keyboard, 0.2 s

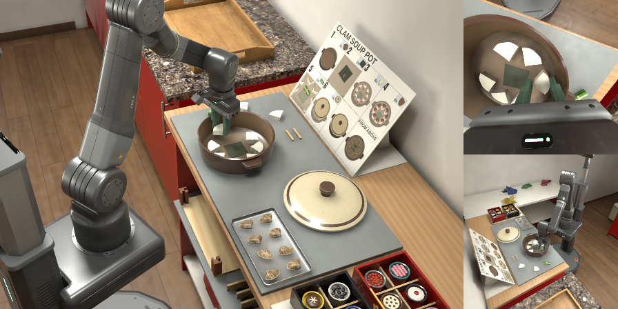R -6 1109 1350, 0 100 0, -69 0 72, 35. Base. Camera 1179, 2 67 74, 100 -2 0

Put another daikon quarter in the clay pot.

> f20 x2
